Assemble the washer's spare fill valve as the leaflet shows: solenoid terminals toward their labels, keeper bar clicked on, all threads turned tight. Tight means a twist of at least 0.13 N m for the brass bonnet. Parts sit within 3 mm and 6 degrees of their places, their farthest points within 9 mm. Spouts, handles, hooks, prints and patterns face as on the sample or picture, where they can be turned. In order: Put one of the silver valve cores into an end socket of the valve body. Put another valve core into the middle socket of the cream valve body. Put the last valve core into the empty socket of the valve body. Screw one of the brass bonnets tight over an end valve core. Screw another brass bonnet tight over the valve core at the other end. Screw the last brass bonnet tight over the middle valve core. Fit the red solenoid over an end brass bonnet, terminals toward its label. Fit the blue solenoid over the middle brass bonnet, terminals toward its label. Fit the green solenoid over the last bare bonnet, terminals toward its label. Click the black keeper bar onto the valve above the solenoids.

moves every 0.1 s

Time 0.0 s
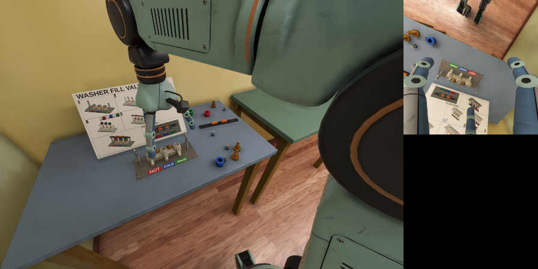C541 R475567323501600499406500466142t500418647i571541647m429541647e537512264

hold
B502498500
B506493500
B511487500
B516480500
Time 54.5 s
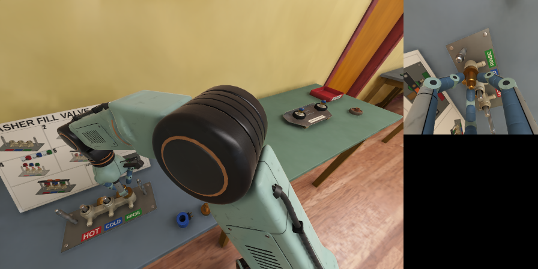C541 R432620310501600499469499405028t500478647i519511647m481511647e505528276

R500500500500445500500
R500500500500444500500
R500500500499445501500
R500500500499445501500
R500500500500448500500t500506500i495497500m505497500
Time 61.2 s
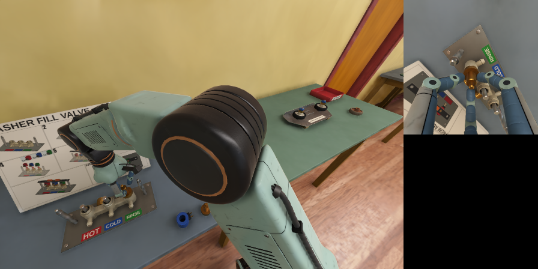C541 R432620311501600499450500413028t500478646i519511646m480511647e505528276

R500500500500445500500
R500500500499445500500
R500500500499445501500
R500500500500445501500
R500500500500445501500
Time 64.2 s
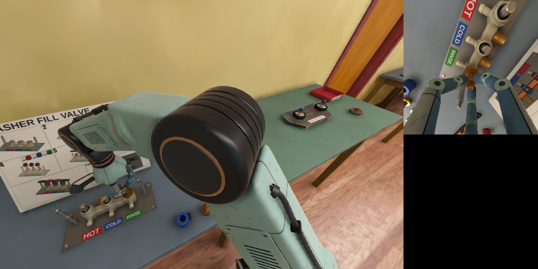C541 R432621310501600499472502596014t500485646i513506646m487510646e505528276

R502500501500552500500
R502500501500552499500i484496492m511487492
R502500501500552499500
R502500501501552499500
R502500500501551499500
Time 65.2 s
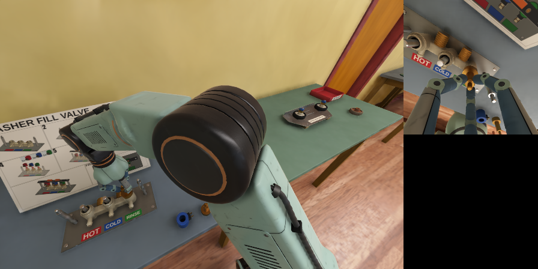C541 R432621311501600499588500548014t500484646i512506646m486508646e505528276

R501500499500503499500
R501500499500519499500
R501500499500537500500
R501500499500545500500
R501500499500543499500
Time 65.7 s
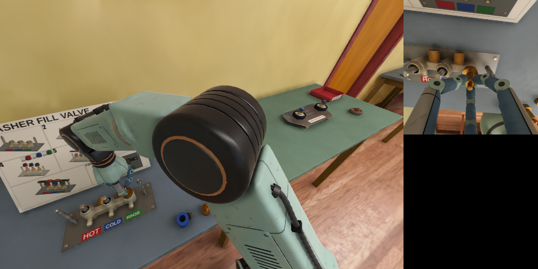C541 R432621311501600499600499495014t500484646i512507646m486508646e505528276

R501500499500527499500t501512494i487495493
R500500499500510500500
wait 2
R500499499t501509496i491496495m510491494
Rt500503499i497499499m504497499
Rt500499500i501501500m499500500
R500498499500496500500t500497500i502502500m497501500
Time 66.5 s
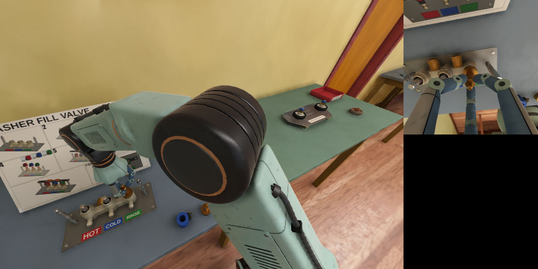C541 R432621310501600499598499479016t500483646i513507646m485509647e505528276

R500499500500477500500t500496499i503502499m496502499
R500500500500456500500
R500500500500447500500t500499500i502501500m498501500
R500500500500446500500t500499501i503502501
R500500500500445500500
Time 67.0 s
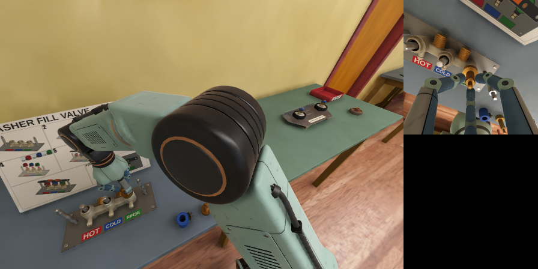C541 R432620310501600499586499552024t500479646i516509646m481511646e505528276

R500500500499445501500
R500500500499445501500t500499500
R501500501500444500500i501501500
R500500500500445500500
R500500500500445500500
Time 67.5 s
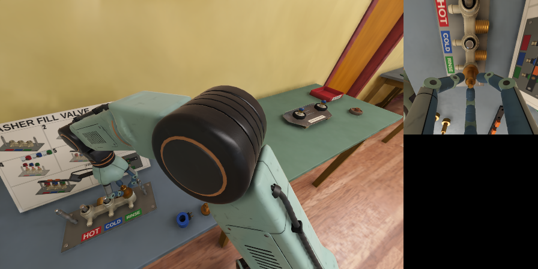C541 R432620310501600499498501600027t500478646i518511646m482510646e505528276

R500500500500445500500
R500500500499446501500
R500500500499446501500
R500500500500444500500
R500500500500445500500
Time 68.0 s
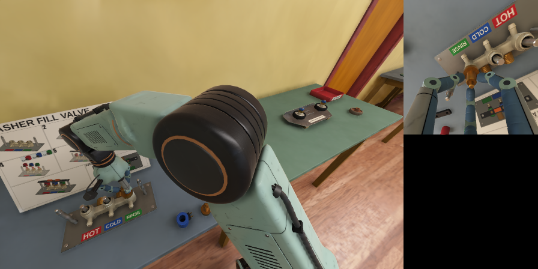C541 R432620310501600499413501549027t500478646i519511646m482510646e505528276

R500500500500445500500
R500500500500445500500
R500500500500445500500
R500500500500445500500
R500500500499445500500
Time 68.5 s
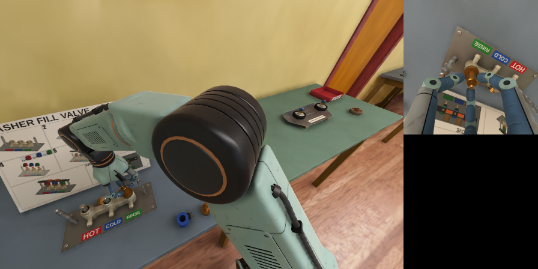C541 R432620311501600499413501450027t500478646i519511646m482510646e505528276

R500500500499444501500
R500500500500445501500
R500500500500445500500
R500500500500445500500
R500500500500445501500
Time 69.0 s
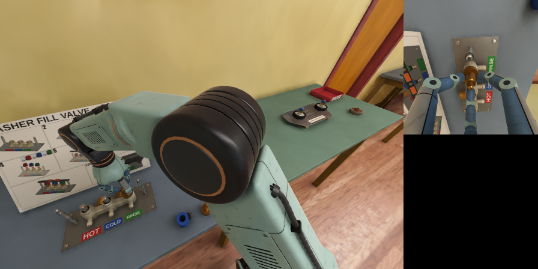C541 R432620310501600499500499400027t500478646i519511646m482510646e505528276

R500500500500445501500
R500500500500445500500
R500500500500448500500t500505500i497498500m504498500
R500501500500468500500
R500501500500489500500t500505500i496498500m504498500
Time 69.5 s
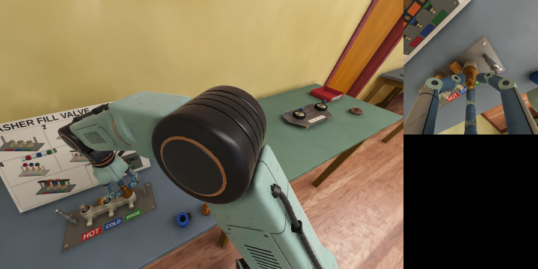C541 R432621311501600499578498438022t500482647i517510646m484509647e505528276

R500501500t500505500i496498500m504498500
R500501500500503500500t500499500i496498500m500501500
R501501500500519500500t500499500i496498501m499500500
R501501500500536500500t500502499i500499500m501499499
R500500500500544500500t500507497i496497497m508495496
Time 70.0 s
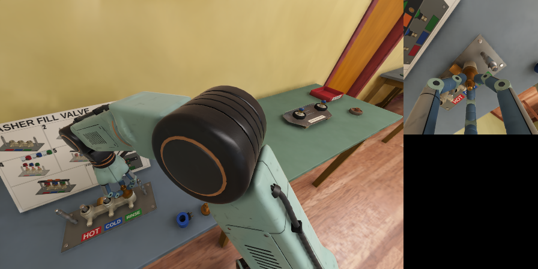C541 R432621310501600499559498419018t500482647i513508647m484510647e505528276

R499500500500544500500t500511495i490494493m513492493
R500500500500544500500t500513494i485492491m516489491
R500499500500544499500i485493492
R500499501500544499500
R500499501500544500500
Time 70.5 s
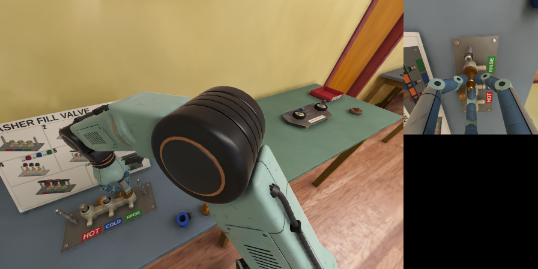C541 R432621310501600499480499402014t500485646i513507646m487510646e505528276

R500499501501545500500
R500499501501541499500
R500499501500525500500
R500499501500509500500
hold
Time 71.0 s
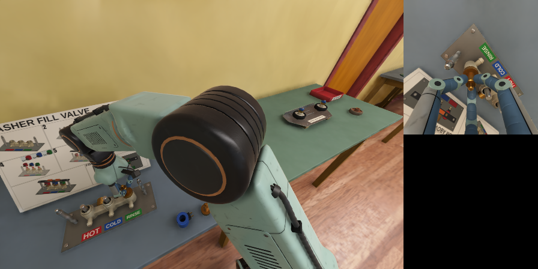C541 R432621310501600499431500428014t500485646i513507646m487510646e505528276

hold
R500499501500518500500
R500499501500537500500i485494492m513487492
R500499501500543500500
R500499501500544500500
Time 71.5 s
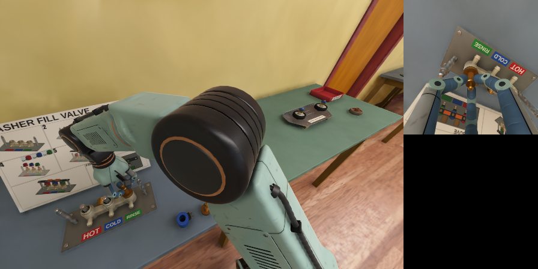C541 R432621310501600499407501464014t500485646i513507646m487510646e505528276

R500499502500545500500
R501500502501545499500
R501500502501545499500
R501499502500544500500
R501499502500544500500
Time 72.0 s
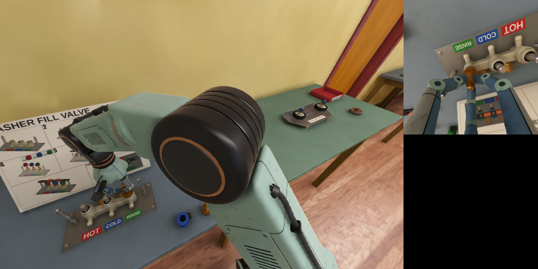C541 R432621310501600499411502546014t500485646i513507646m487509646e505528276

R501500502500541500500
R501500501500526500500i484495492
R502499501
hold
hold
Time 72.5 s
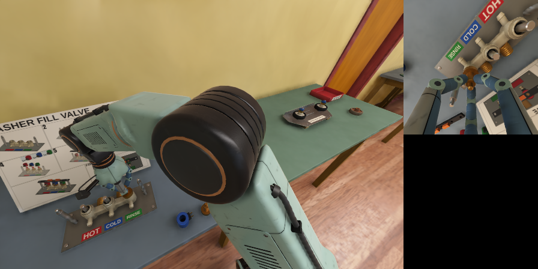C541 R432621310501600499436502577014t500485646i513507646m487509646e505528276

R502499502500518499500
R502499502500537499500
R502500501500543500500
R502499501501545500500
R502499501500545499500
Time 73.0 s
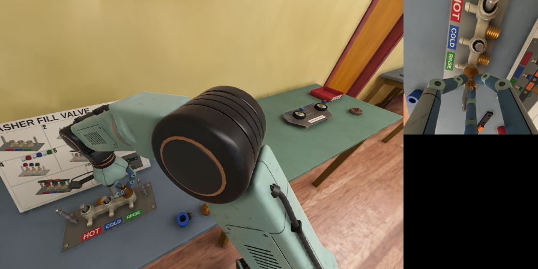C541 R432621310501600499491501600014t500485646i513507646m487509646e505528276

R502499501500544499500
R502499501500544500500
R502499500500544500500t501512494i485496492
R502499500500545499500
R502499500500541499500
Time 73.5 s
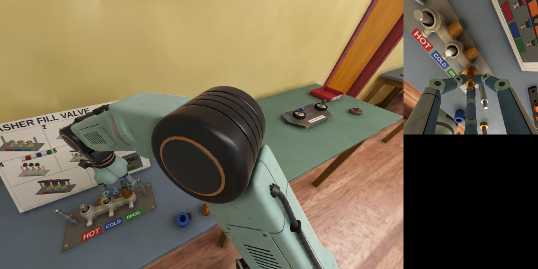C541 R432621310501600498568500573014t500484646i512507646m486508646e505528276

R502499500500526500500
hold
Rt501513494i486497493m514489491
hold
R501499500500503499500
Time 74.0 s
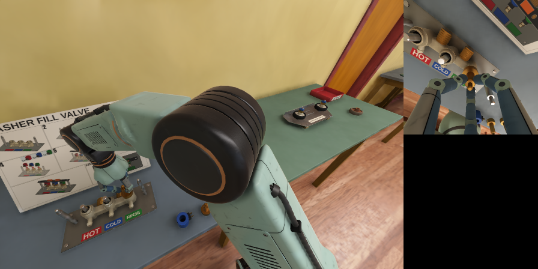C541 R432621311501600498583500556014t500484646i512507646m486508646e505528276

R501499500500522499500
R502499499501542500500
R502499499501551500500
R501499500500549499500
R501499500500531499500
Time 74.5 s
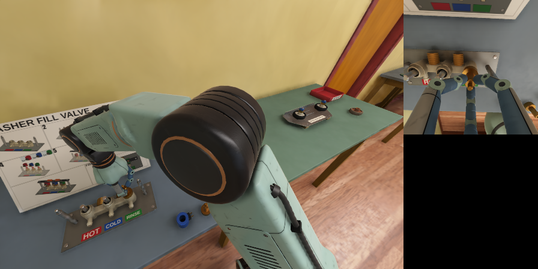C541 R432621311501600499599499489014t500485646i512508646m486508647e505528276

R501499499500511500500t501513494i487495494m515490491
Rt501513494
Rt501513494
Rt501510495i490496495m512492493
Rt500503498i497499498m504497498
R501498500t500499500i501501500m499501500
R501497500t500497500i503502500m497502500
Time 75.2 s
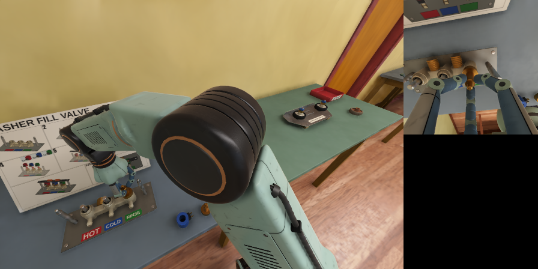C541 R432621311501600499598499479018t500482647i513508646m484509647e505528276

R500497500500496500500t500496500i504503500m496503500
R500498499500477500500t500496500i505503500m496502500
R500500500500456500500t500497500i504502500m498501500
R500500500500446500500
R500500500500445500500
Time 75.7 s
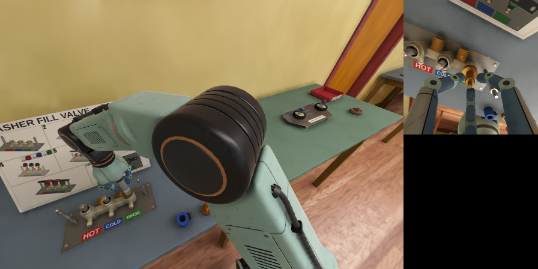C541 R432620311501600499590499543027t500478647i518511646m481511647e505528276

R500500500499445501500
R500500500499445501500i501500500
R500500500500445500500
R500500500500445500500
R500500500500445500500
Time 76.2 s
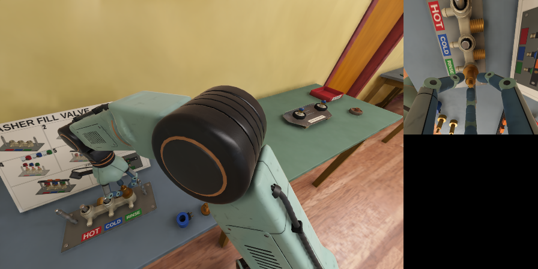C541 R432620311501600499508501600028t500478647i519511646m481511647e505528276

R500500500500445501500
R500500500499445501500
R500500500499445500500
R500500500500446500500
R500500500500445500500
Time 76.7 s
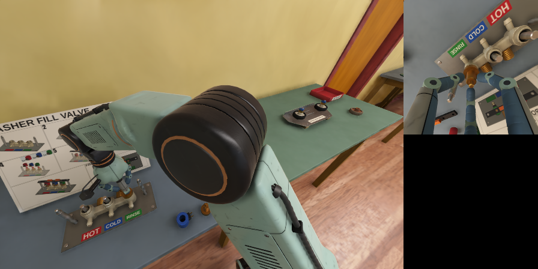C541 R432620310501600499419502558028t500478647i519511646m481511647e505528276

R500500500500444500500
R500500500500444500500
R500500500500446501500
R500500500499445501500
R500500500500445500500
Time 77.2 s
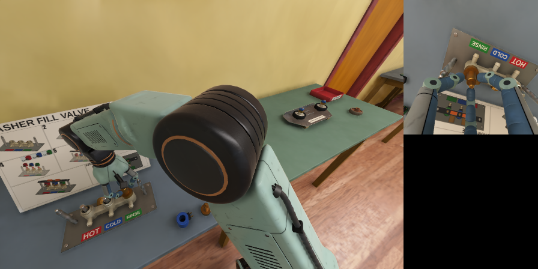C541 R432620311501600499409500458028t500478647i519511646m481511647e505528276

R500500500500445500500
R500500500500446500500
R500500500500445500500
R500500500500444500500
R500500500500445501500
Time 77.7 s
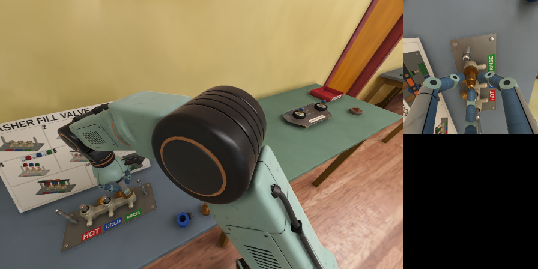C541 R432620310501600499490499401028t500478647i519511646m481511647e505528276

R500500500500446501500
R500500500500445500500
R500501500500444500500
R500501500499449500500t500506500i496498500m505497500
R500501500500469500500
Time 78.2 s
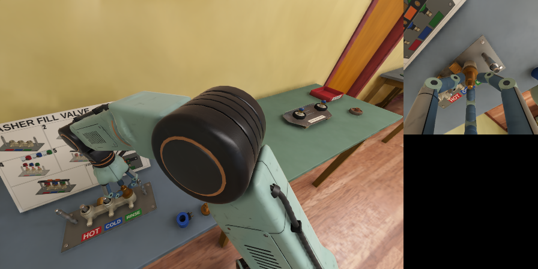C541 R432621310502600499576498435023t500481647i518510646m483510647e505528276

R500502500500489500500t500506500i496498500
R500501500500498500500t500506500i496498500m501500500
R500501500500503500500t500501499i496498500
R501501500500519500500t500500499i496497500
R501501500500535500500t500503499i499499500m502498499
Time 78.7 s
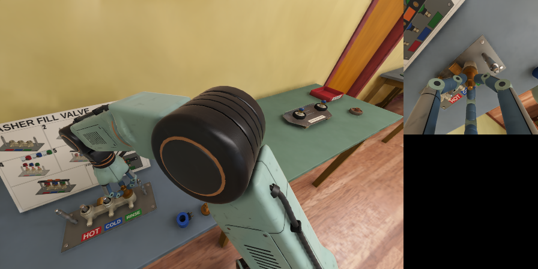C541 R432621310501600499566498425018t500483647i513507647m484510647e505528276

R500500500500543500500t500509497i494497497m508494496
R500500500500544500500t500513495i489495494m513491493
R500500500500544500500t500515493i486493491m516489491
R500499500500545499500
R500499500500545499500t500513494
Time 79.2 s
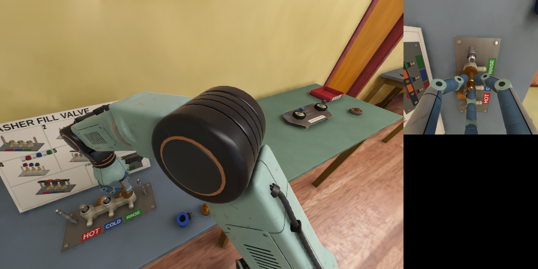C541 R432621310501600499488499401014t500486647i513507646m486510647e505528276

R500499500501544500500i486493492m515488491
R500499500501544500500m513487491
R500499500500541500500
R500499500500525500500i483496491m511484491
R500499500500510500500i482499492
